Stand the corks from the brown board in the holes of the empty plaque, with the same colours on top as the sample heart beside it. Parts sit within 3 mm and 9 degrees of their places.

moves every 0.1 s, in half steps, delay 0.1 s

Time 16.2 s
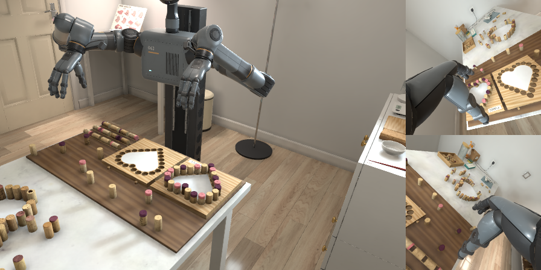C528 R386604520500600501459501409096t517487622i529606624m506607625r482607621e351581614 L495599499500600500542499591096t517513622i529394623m506393625r482393621e569602560

hold
B500500502
B500500508
B500500517
B500500526
L504500500 B500500534
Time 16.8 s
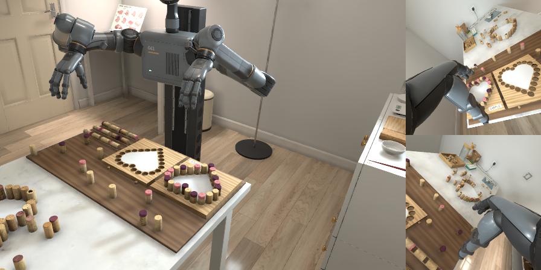C528 R390604517500600501462501408096t517487622i529606624m506607625r482607621e353581609 L499599500500600500539499592096t517513622i529394623m506393625r482393621e572602564

R504500500 B500500541
L502500502 B500500548
R502498500 B500500554
R502498500 B500500560
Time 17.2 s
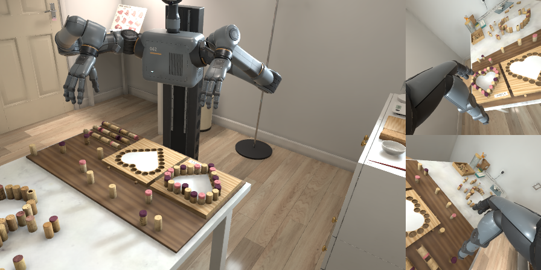C528 R408605507500600501474501403096t517487622i529606624m506607625r482607621e360581593 L519599504500600500526500596096t517513622i529394623m506393625r482393621e583602579

L502500500 B500500566
R502500500 B500500570
B500500574
L500500502 B500500578
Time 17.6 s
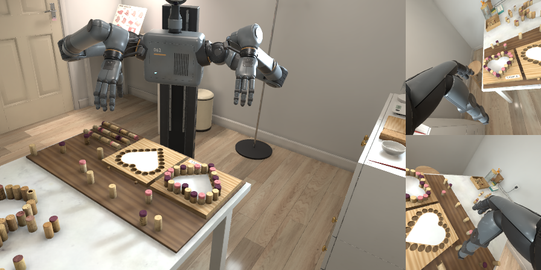C528 R438604497500600501494501400096t517487622i529606624m506607625r482607621e374581570 L547599516500600501507499600096t517513622i529394623m506393625r482393621e595602603

B500500581
B500500583
B500500584
B500500584
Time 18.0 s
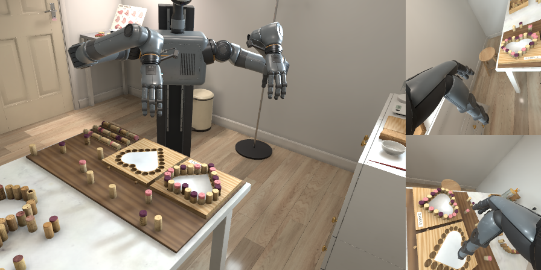C528 R476604493499600501518501402096t517487622i529606624m506607625r482607621e396581548 L577599538500600501482499598096t517513622i529394623m506393625r482393621e603602635

B500500583
B500500582
B500500580
B500500576
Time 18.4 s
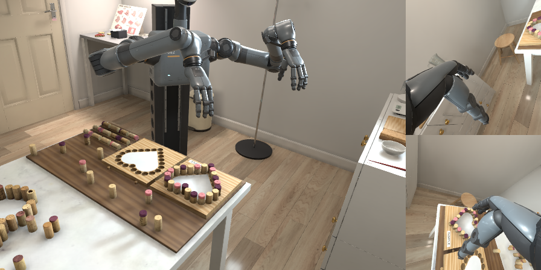C528 R515604498499600500542501409096t517487622i529606624m506607625r482607621e423581532 L601599568500600501458499591096t517513622i529394623m506393625r482393621e602602667

B500500571
B500500567
B500500562
B500500555
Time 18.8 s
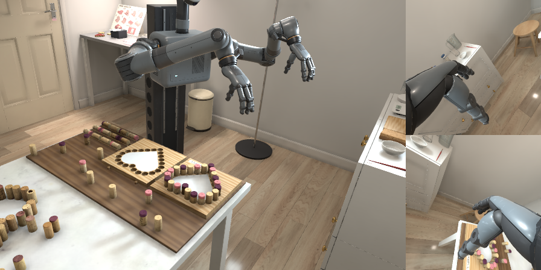C528 R545604511499600500560501420096t517487622i529606624m506607625r482607621e448581524 L615599597500600500440500580096t517513622i529394623m506393625r482393621e595602693

B500500548
L498498498 B500500541
R498500498 B500500534
R498500498 B500500527
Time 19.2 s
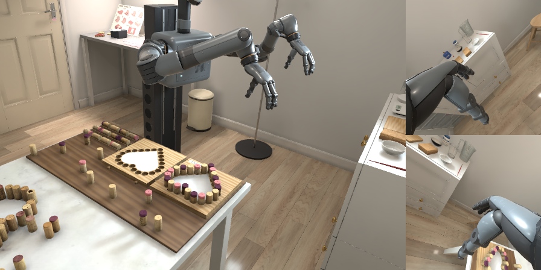C528 R564604522499600500571501430096t517487622i529606624m506607625r482607621e465581522 L621599617500600500429500571096t517513622i529394623m506393625r482393621e589602709

R498500498 L500500498 B500500519
B500500511
R498500498 B501500503
B507500499
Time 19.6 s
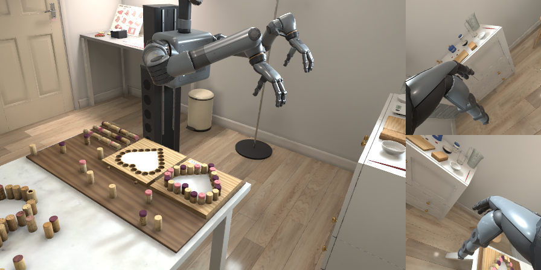C528 R570604527499600500575501433096t517487622i529606624m506607625r482607621e469581522 L623599625500600500426500567096t517513622i529394623m506393625r482393621e586602713

R498500498 L500500498 B517500499
B528500500
B537500500
B545500500
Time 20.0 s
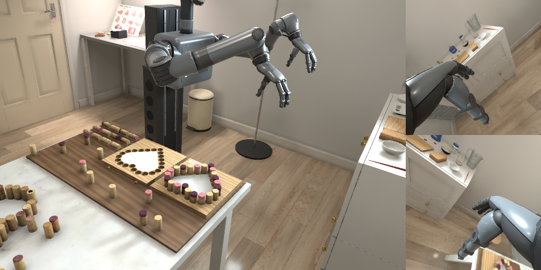C528 R576604521500600500575500433096t517487622i529606624m506607625r482607621e477581514 L629598619500600500426500567096t517513622i529394623m506393625r482393621e595602705

B552500500
B558500500
B562500501
B565500501
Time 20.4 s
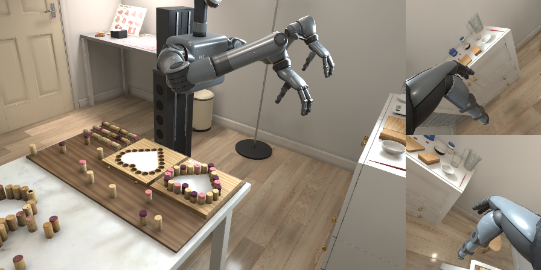C528 R594604505499600500574500433096t517487622i529606624m506607625r482607621e496581498 L646598603500600500426500567096t517513622i529394623m506393625r482393621e613602689

B567500501
B568500500
B566500500
B564500500
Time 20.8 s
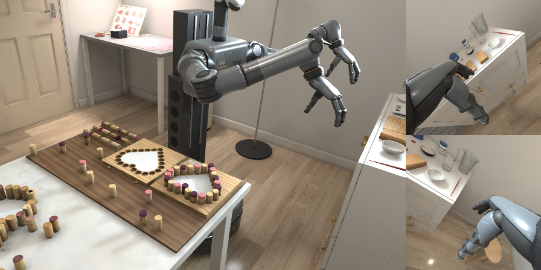C528 R616604485499600500575501433096t517487622i529606624m506607625r482607621e518581478 L669599583500600500426499567096t517513622i529394623m506393625r482393621e635602669

B559500501
B553500501
B545500501
B538500500
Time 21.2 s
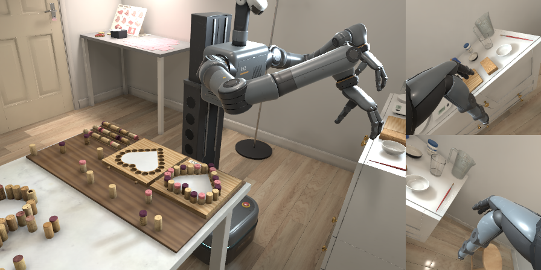C528 R635605469499600500575501434096t517487622i529606623m506607625r482607621e536581462 L688599566499600501426499567096t517513622i529394623m506393625r482393621e653602654

B529500500
B519500500
B509500500
B502500498
